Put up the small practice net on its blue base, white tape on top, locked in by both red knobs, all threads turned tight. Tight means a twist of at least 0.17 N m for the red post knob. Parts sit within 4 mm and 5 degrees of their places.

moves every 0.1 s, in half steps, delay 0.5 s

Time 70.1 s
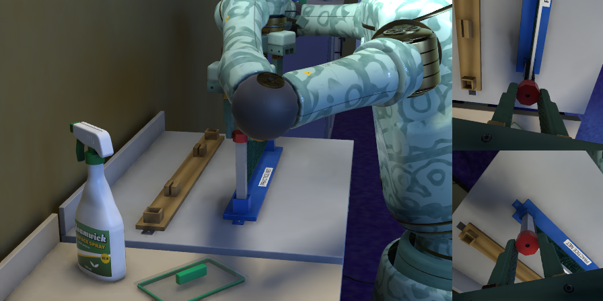C518 R524596658500600500572500430029e541566724 L505596568499600501595501470028e512564498

R502498500500496500500 L500500500500496500500
R502500500500472502500 L500500500502472500500
R500500500500444502500 L502498500502444500500
R500498500500416500500 L502498500500418500500
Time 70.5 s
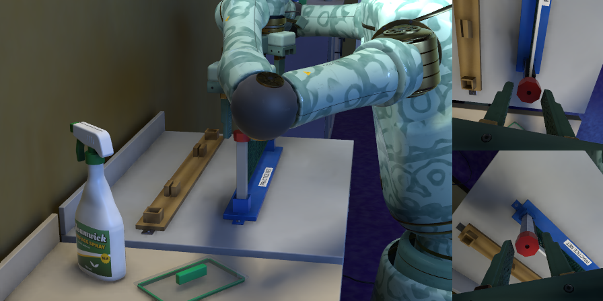C518 R524596657501600500572499430040e541566724 L505596568499600500595501470039e512564498

R500498500500398500500 L502498500500398500500
R500498500500392500500 L500498500500390500500
R502498500500390500500 L502498500502390500500
R500498500498388500500 L502500500502390500500
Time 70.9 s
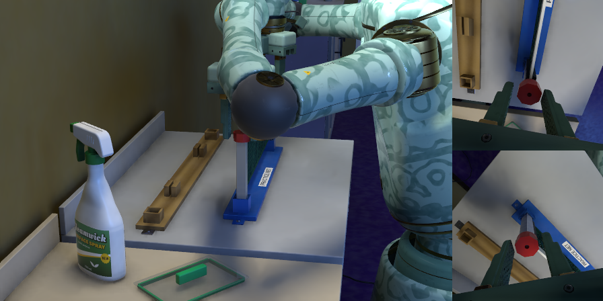C518 R525596657500600500578500437040e541566724 L505596568499600500598501479039e512563498

R500498500498388502500 L502500502500390500500
R500498500500390502500 L500498502500390500500
R502498500500390500500 L500498500500388500500
R502498500500388500500 L502498498500388500500
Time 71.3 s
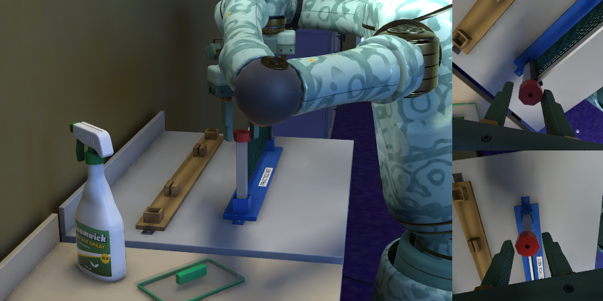C518 R525596657501600500600499503040e542560725 L505596567499600500588501547039e513557497

R500498500500388500500 L502498500500388500500
R500498500500388500500 L502498502500390500500
R500498500498390500500 L500500502500390500500
R502500500498390500500 L502500500500390500500
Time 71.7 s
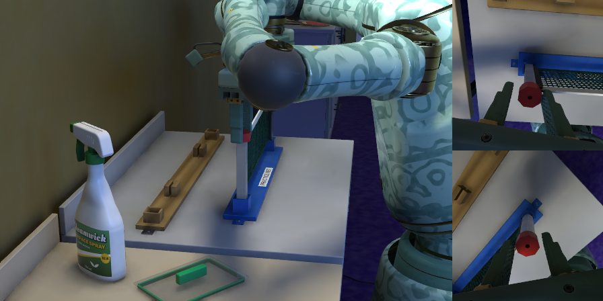C518 R525596658500600500565500576040e543554726 L505596568499600500525500597039e515552496

R502500500500390502500 L502498500500390500500
R502498500500388502500 L502498500502388500500
R500498500500388500500 L500498500502388500500
R500498500500390500500e502490498 L502498500500390498500e509470502
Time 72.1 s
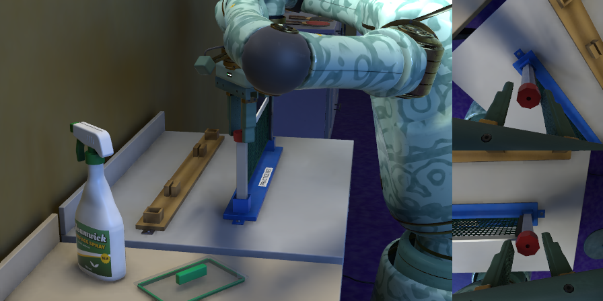C518 R524596657501600501488500599040e544549726 L505596568499600500445499583039e516546495

R500498500500390500500 L502498502500390498500
R502500502500388500500 L502498502500390500500
R502498500500388500500 L502498500500390500500
R502498500500390500500 L502500500500390500500
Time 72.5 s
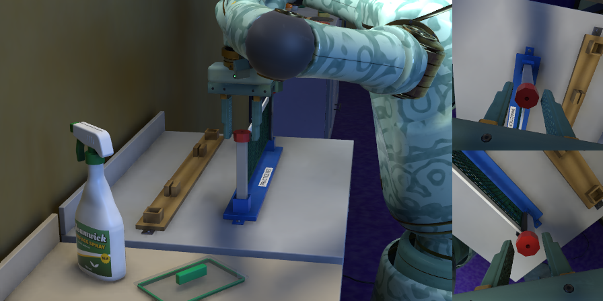C518 R525596657500600500418500558040e546545727 L505596567499600500401499515039e517541495

R500498500500390500500 L500500500500388500500
R500500500500388500500 L500498502500388498500
R500498500500392500500 L502498502500392498500e503486504
R502498500500408500500 L502500500500408500500e501500496
